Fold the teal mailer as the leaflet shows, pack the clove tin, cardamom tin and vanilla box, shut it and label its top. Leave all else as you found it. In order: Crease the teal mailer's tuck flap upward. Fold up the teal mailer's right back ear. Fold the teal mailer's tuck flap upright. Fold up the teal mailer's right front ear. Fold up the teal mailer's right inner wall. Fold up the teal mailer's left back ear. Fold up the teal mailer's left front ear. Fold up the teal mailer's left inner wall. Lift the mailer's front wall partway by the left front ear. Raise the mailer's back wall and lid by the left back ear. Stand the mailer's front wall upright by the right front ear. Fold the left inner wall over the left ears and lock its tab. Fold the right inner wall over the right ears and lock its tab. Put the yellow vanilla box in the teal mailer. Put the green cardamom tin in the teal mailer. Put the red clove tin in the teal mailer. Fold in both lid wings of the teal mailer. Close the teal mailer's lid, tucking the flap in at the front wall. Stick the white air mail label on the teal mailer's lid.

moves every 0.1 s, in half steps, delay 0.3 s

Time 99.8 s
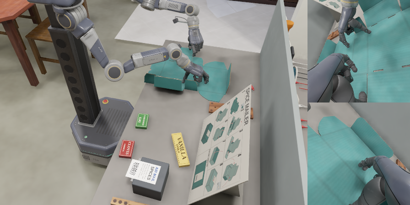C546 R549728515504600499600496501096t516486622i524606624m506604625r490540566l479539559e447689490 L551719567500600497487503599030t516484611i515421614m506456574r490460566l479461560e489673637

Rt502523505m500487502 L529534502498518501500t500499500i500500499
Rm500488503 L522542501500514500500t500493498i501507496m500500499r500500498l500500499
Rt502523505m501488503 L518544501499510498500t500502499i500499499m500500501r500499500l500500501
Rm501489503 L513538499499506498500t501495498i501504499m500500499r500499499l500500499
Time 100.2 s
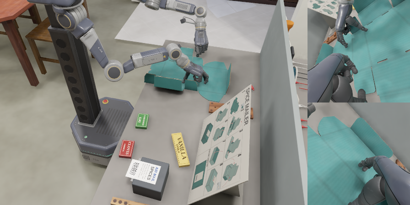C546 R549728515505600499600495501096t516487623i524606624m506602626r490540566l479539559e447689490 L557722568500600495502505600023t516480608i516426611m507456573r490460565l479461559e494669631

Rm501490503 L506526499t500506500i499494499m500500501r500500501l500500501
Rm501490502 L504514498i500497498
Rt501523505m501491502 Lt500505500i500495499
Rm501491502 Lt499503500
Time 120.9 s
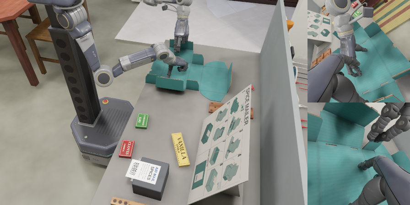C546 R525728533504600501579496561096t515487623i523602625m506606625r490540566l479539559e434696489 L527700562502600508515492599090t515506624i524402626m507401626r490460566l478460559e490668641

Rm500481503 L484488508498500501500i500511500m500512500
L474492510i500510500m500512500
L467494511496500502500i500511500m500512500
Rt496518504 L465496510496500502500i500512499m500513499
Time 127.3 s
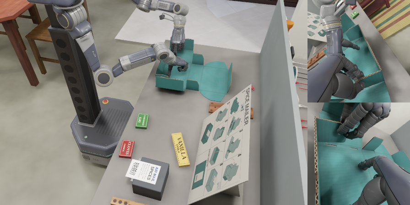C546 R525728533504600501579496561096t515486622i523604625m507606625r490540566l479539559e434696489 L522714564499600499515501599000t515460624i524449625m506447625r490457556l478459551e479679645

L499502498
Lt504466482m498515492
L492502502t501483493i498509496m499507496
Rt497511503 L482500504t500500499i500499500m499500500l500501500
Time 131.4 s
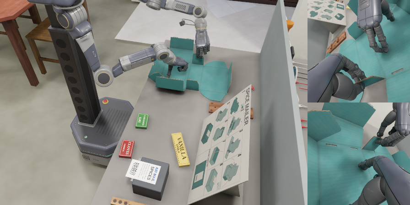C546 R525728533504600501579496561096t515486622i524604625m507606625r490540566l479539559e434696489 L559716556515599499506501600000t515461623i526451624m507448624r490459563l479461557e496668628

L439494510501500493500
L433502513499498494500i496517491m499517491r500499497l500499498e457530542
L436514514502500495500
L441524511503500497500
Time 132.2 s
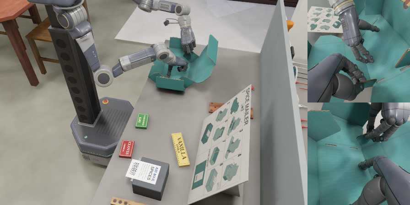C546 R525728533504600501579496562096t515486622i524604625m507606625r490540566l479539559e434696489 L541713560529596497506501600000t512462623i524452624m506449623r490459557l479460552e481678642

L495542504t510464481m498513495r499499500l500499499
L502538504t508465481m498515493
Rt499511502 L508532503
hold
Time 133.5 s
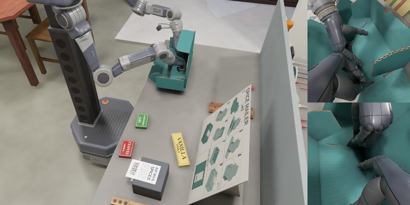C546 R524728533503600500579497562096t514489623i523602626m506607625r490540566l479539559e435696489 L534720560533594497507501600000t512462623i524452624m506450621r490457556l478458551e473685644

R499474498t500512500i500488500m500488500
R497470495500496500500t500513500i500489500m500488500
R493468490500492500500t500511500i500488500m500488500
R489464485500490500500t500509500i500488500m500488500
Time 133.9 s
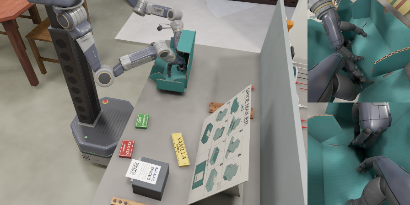C546 R523725532500600500578500563066t515507625i523587626m507589626r490540566l479539559e435695489 L535720560533594497507501600000t512462623i524452624m506450621r490457556l478458551e473685644

R485462483499488503500t500509500i500492500m500488500
R483462482499488503500t501512497i500494498m500493498r500500499l500500499
R482466480500488500500t500502500i500497500m500497500r499500500l501500500
R478472477501486502500t501505499i500496500m500497499l501500500e497494479
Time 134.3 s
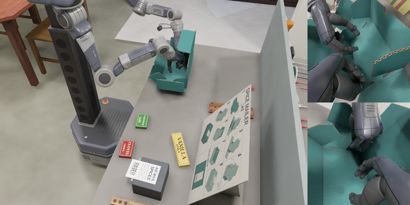C546 R521716530501600500574499567034t515522625i523570626m507572626r490540566l479539559e437694486 L535720560533594497507501600000t512462623i524452624m506450621r490457556l478458551e473684644

R478472475501486502500t501515495i499492498m499491497r500500498l500500498
R477474473501486502500t500504499i500498499m500497499r501500500l499500500
R474478472501486502500t499495502i501503501m500502502r500500501l500500501
R473482470502486504500i501505502
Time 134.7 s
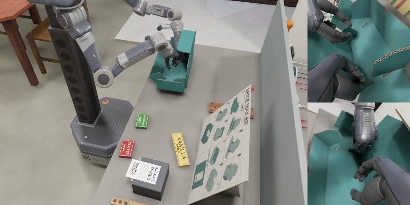C546 R516709525500600500567500574021t515530624i523565625m506566625r490540566l479539559e436692482 L535720560533594497507501600000t512462623i524452624m506450621r490457556l478458551e473685644

R471488469502486504500m500503501
R471490471502486504500
R474492472502488504500t500499500
R478496475501490502500
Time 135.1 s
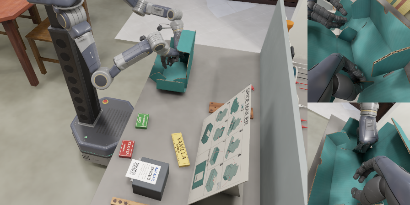C546 R511704519499600501560500580020t515530624i524565625m506565625r490540566l479539559e435692480 L535720560533594497507501600000t512462623i524452624m506450621r490457556l478458551e473685644

R484504483501492502500
R490508487499494503500
R490508487499496503500
R491506491501496502500
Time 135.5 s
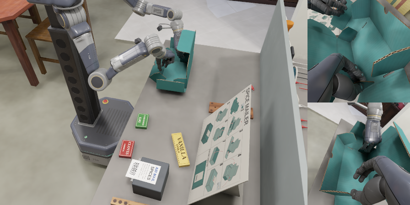C546 R504702513498600502552499586023t515528625i524566625m506566625r490540566l479539560e432692478 L535720560533594497507501600000t512462623i524452624m506450621r490457556l478458551e473685644

hold
R502502499
hold
Rt500502500i500499500
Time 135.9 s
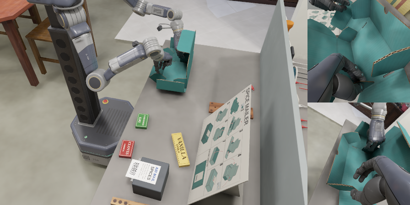C546 R501703510497600502548500587023t515528625i524566625m506566625r490540566l479539560e430693478 L535720560533594497507501600000t512462623i524452624m506450621r490457556l478458551e473685644

R505514502t500506500i500495500m500495500
R510532502
R508538503t500506500i500494500m500495500
R505532502t500505500i500494500m500495500
R503522501t500505500i500494500m500495500
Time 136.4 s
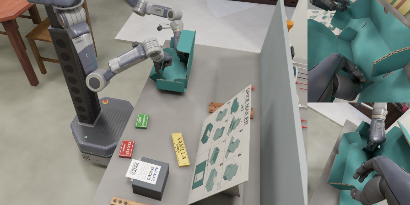C546 R501704510497600502548500588020t515530625i524564626m506565625r490540566l479539560e430693478 L535720560533594497507501600000t512462623i524452624m506450621r490457556l478458551e473685644

R502516499t500505500i500494500m500495500
R502514499t500506500i500494500m500495500
R503512501t500502499i500499499m500499500
R503510501t502517493i498493496m499494496r500500498l500500498
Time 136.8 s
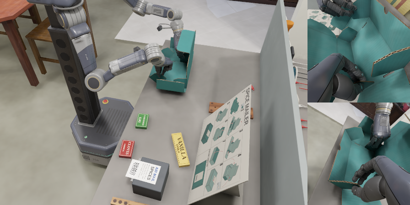C546 R502711511496600502548500588006t515537625i524557626m506558625r490540566l479539560e428695480 L535720560533594497507501600000t512462623i524452624m506450621r490457556l478458551e473685644

R503510501t505530485i496488494m499488493r500500497
R504508500t506537479i496484492m499483491l501500497
R506508499501500502500t507535480m499483491r500500497
R514510498503500507500i498483492r500500497l501501497
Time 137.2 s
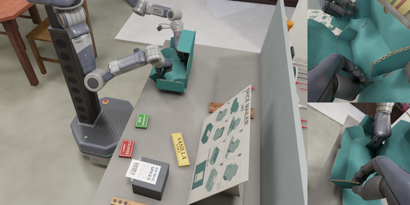C546 R502712510497600502548500588000t514540624i524552625m506556625r490540566l479539559e427695481 L535720560533594497507501600000t512462623i524452624m506450621r490457556l478458551e473685644

R522512496505500511500
R530516497507500515500r500500497l500500498
R535520495508502516500i497484492m498482490l500500498
R537528494508500518500r500501497l500500498
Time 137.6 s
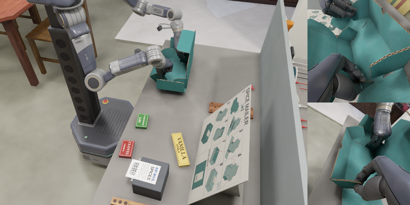C546 R504713510495600503548499588000t512542623i520552624m506556624r490540562l479539556e429694480 L535720560534594497507501600000t512462623i524452624m506450621r490457556l478458551e473685644

R537536494509500520500
R531540497509500520500t506533481r500501498l500501498
R523540498509500516500i495485493m496481488r500501498
R513538499506500508500
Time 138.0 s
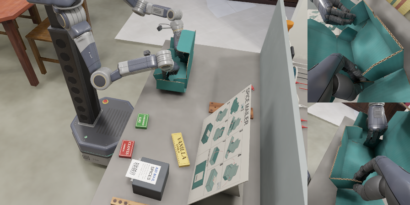C546 R510715509483598510548500588000t515542623i524551624m508556625r490540559l479540553e437689477 L535720560534594497507501600000t512462623i524452624m506450621r490457556l478458551e473685644

R502536499m496482489r500501499l500501499
R499542498
R496546500
R493550499
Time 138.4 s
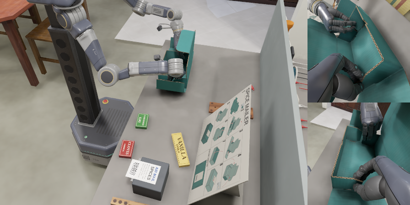C546 R514719509472595516548499588000t515542623i526551624m507557626r490541556l479541551e445685477 L535720560534594497507501600000t512462623i524452624m506450621r490457556l478458551e473685644

R490554498e491508500
R490556498
hold
hold
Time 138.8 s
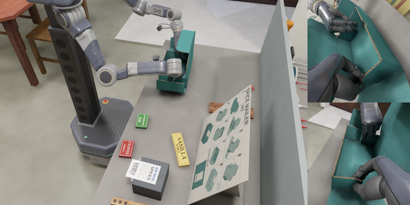C546 R515720509476596516548497587000t515543623i527551624m510557626r490542555l479541549e444686477 L535720560534594497507501600000t512462623i524452624m506450621r490457556l478458551e473685644

hold
L511512504503498507500t507468485i496513493m499513495
L513502505t503484494i498506497m499506498
L513498505t500501500i501500500m500501500
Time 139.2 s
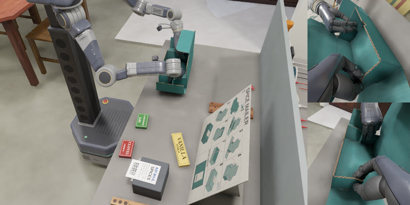C546 R515720509478596516548497587000t515543623i527551624m510557626r490542555l478541549e443686476 L535720561534594496507501600000t512462623i524452624m506450621r490457556l478458551e473685644

L515492504t501502500i503499500m501499499
L511482504500500509500t500503500i501498500m501498500
L509470505499504518500t500504499i500497499m500498499e531470506
R488554499 L505454506500510524500t501509500i501487500m500491500r500501502l500501501
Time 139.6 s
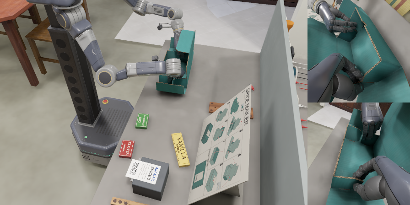C546 R515720509478596516548497587000t515543623i527551624m510557626r490542555l478541549e443686476 L535719561532595497507501600000t512463624i523450625m505448622r490457556l478458551e474684644

L498436510500512529500t502509501i500483500m500486501r500500504l501503503
L485424520498514529500t502507501i499484499m500487500r500501504l501502506
L477424531495516527500t502503501i498492500m500491501r500502507l501501504
L481440550486514522500i499500500m500500501l500500502
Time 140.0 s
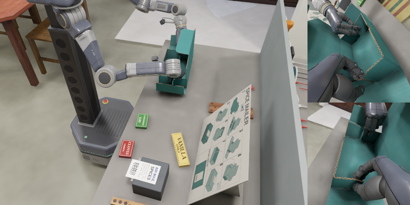C546 R515720509478596516549497587000t515543623i527550624m510558626r490542554l479541548e442686476 L534713562521598496511502599012t512468623i525443625m507440624r490457556l478458551e480679644

L492460565478510519500i500503501m500504501l500500502e477498532
L506484570472506515500r500500502e468510530
L516502569469504510500
L518514564467502509500l501500502
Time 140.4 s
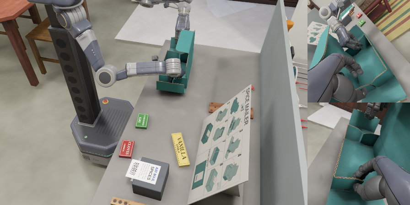C546 R515720510478596516549497587000t515543623i527551624m510558626r490542555l479541548e442686477 L529697570502599489520510597031t514474624i523429625m507427625r490460564l478460556e483673647

L518522553467500511500
L514536540469500510500
L511550528468500508500l500501501
L508572514470500507500
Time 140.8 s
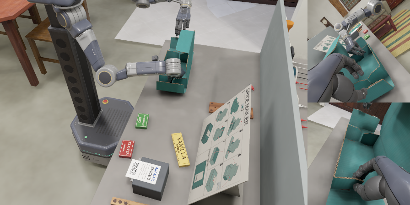C546 R515720510478596515548497587000t515543623i527551624m510558626r490542555l479541548e442686477 L530696585493594466522535591028t515474624i524431626m507432625r490460566l478460558e476677652

L504588500475500507500e502516475
L503580492481500507500e509508476
L503562492486500504500e512504479
L501536493
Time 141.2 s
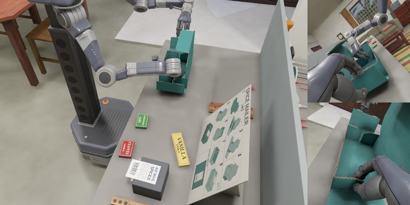C546 R515720510478596515548497587000t515543623i527551624m510558626r490542555l479541548e442686476 L532706592488582444519558579028t515474624i524431626m507432625r490460566l478461560e473682648

hold
hold
hold
L505502496500500500500
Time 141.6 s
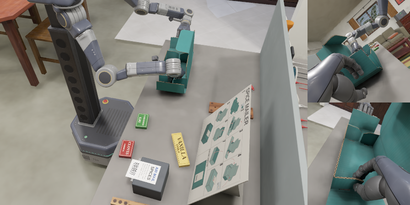C546 R515720509478596515548497587000t515543623i527551624m510558626r490542555l479541549e442686476 L532719590485574434517567572028t515474624i524431626m507432625r490460566l478461560e475683644

hold
L501508488
L498510481
L495490469
